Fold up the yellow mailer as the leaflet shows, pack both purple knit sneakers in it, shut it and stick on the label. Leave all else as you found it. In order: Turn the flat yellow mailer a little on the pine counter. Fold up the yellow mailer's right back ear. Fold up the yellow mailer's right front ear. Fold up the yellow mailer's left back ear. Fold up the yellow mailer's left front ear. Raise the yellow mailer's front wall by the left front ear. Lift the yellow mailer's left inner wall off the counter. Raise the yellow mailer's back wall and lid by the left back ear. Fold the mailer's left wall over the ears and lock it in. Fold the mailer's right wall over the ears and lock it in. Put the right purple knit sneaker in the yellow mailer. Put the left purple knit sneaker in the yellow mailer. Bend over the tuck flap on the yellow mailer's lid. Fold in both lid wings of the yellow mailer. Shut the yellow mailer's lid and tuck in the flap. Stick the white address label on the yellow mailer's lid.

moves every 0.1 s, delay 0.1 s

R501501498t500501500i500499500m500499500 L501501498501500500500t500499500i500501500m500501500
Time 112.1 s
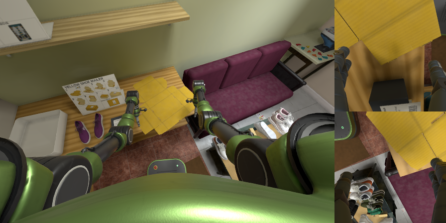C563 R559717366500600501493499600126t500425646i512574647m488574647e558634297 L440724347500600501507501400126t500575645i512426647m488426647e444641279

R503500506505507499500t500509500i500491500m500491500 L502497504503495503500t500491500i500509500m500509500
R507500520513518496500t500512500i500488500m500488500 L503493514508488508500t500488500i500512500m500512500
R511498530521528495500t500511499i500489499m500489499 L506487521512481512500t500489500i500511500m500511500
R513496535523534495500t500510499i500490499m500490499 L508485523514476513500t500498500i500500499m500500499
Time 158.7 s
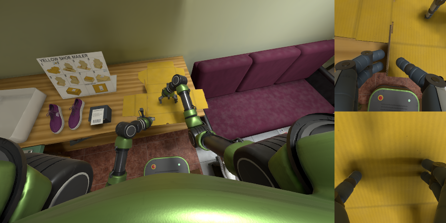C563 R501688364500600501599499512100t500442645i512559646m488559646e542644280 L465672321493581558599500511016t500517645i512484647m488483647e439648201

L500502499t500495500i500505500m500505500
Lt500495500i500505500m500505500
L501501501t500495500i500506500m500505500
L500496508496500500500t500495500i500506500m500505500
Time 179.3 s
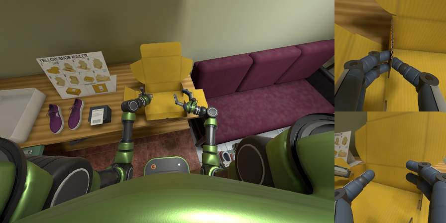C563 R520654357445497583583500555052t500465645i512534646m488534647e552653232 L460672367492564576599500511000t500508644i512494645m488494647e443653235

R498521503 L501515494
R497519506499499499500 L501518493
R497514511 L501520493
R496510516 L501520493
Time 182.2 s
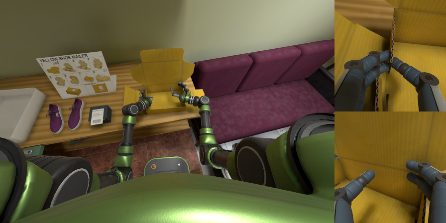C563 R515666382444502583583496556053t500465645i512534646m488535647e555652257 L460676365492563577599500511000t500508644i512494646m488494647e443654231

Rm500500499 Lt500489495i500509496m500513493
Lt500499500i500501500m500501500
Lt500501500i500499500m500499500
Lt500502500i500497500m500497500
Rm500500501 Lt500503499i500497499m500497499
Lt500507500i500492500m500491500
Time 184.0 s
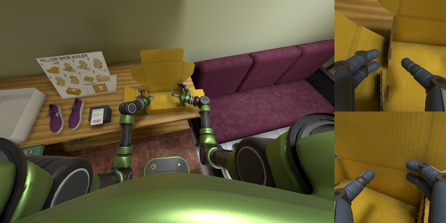C563 R515666382444502583583497556052t500465645i512534646m488534647e555652257 L459666360494569572599497511037t500527645i512474647m488474647e443654232

L463473497480496485500
L456478500477495483500
L452479500477495483500
L447479499479495485500
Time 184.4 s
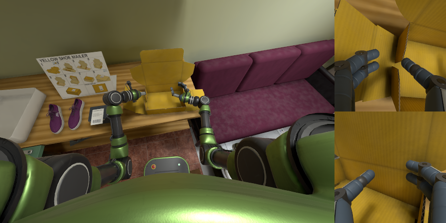C563 R515666382444502583583497556052t500465645i512534646m488534647e555652257 L446657359505585553597483519037t500527645i512474647m488474647e440652247

L442480497484495488500
Rm500501501 L437483494491495493500
L436491492496496497500
L439503492500496499500
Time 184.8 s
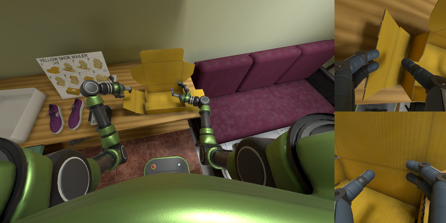C563 R516666382444502583583496556052t500465645i512534646m488534647e555652257 L428651357512590542593475526037t500527645i512474647m488474647e434650256

L449517494501496498500
L465533495502496496500
L481543497502496494500
Rm500500499 L493549498503496493500
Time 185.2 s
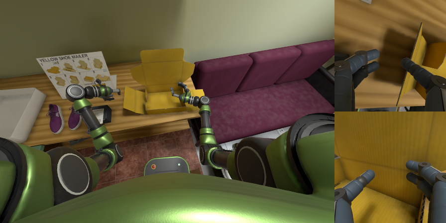C563 R516666382444502583583496556053t500465645i512534646m488535647e555652257 L411659355515589544591470530037t500527645i512474647m488474647e429649254

L505543500502496494500
L518531501501498496500
L530511503500500500500
L537491504499503503500
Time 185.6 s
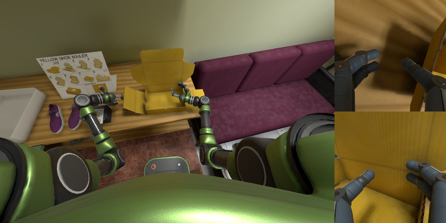C563 R516666382444502583583496556052t500465645i512534646m488534646e555652257 L415671356518587545588465532037t500527645i512474647m488474647e433651249

L541477505498505506500
L544473505497506507500
L546475506497506506500
Rm500500501 L548481506498506504500
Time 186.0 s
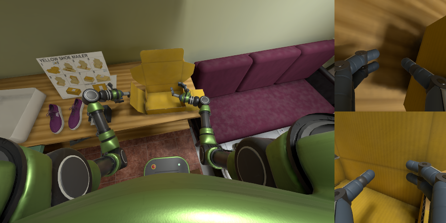C563 R516666382444502583583497556052t500465645i512534646m488534646e555652257 L429663357514590542592472528037t500527645i512474647m488474647e435651252

L550487507498506501500
L551493507499508496500
L550499507499509492500
L549506507499510489500
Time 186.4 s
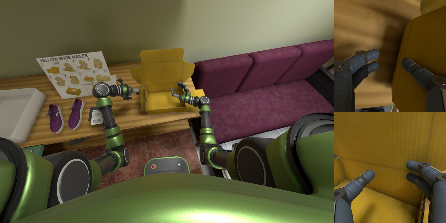C563 R515666382444502583583497556052t500465645i512534646m488534647e555652257 L446659360520590539593471520037t500527645i512474647m488474647e438650255

L546515507499510489500t500501501
Rm500501500 L541526507500510489500
L532534506500508495500
L521538505501504505500t500505501
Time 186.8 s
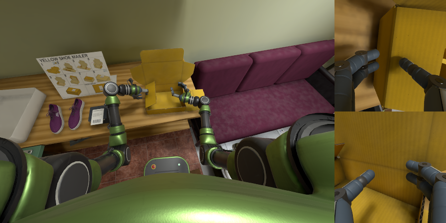C563 R516666382444502583583496556052t500465645i512534646m488535647e555652257 L461665362534587535591460510033t500524645i512474647m488474647e439650256

L512539504501501515500t500505501
L506538504502499521500t500503500
L504538503502499523500
L503539503502498524500
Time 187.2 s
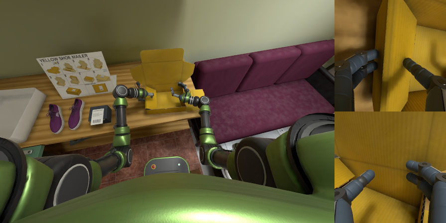C563 R515666382444502583583496556052t500465645i512534646m488535647e555652257 L464677364517591537597478509041t500531646i512473647m488472647e442651254

L502533502502499521500t500497499i500502499
L501522501t500493498i500505499m500505499
Rm500500499 L500510500501499506500t500489497i500508498m500507498
Li500509498m500508498
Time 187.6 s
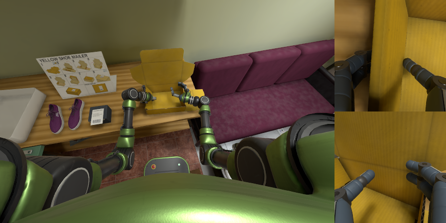C563 R515666382444502583583496556052t500465645i512534646m488534647e555652257 L464685364500592539599496510036t500526644i512474646m488474646e444651253

Lt500495499
Lt500499500i500505499m500504499
Rm500501501 Lt500501501i500503500m500502500
L501502499499501500500t500496500i500508499m500506499
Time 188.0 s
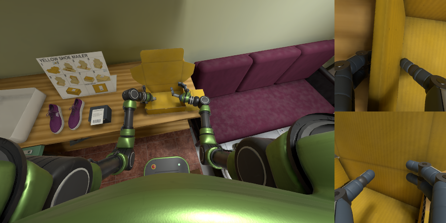C563 R516666382444502583583496556052t500465645i512534646m488534646e555652257 L464685364499592539599497510033t500525644i512475646m488475646e444651253

L500503498499501501500t500488496i500514496m500513497
L499504497498501503500t500480492i500520493m500519494
L499503497498500504500t500483493i500519493
L499502498499500504500t500487496i500519494m500517495
